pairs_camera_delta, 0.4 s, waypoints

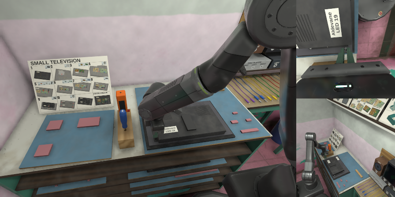R 30 158 663, 0 75 66, 16 65 -74, 8. Base. Camera 637, 0 -75 -66

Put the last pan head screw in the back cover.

position x=+1 y=+5 z=+6 rotation rx=-0.1 ry=-0.1 rz=+0.2 grip=-8 | base forward=+0 left=+0 turn_left=+0.0
